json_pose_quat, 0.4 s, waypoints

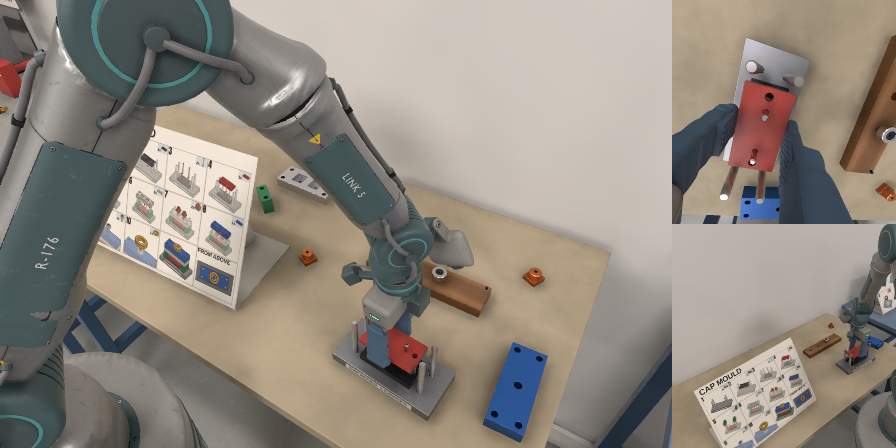R 502 -126 82, 10 2 -99, 98 19 11, 51. Base. Camera 154 -426 758, 45 57 -69, 75 -66 -6
{"arm": {"position": [0.502, -0.126, 0.082], "rotation": [0.032, 0.636, 0.770, 0.042], "gripper": 0.051}, "base": [0.000, 0.000, 0.000]}

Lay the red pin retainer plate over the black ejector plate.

{"arm": {"position": [0.502, -0.127, 0.074], "rotation": [0.031, 0.636, 0.770, 0.041], "gripper": 0.041}}
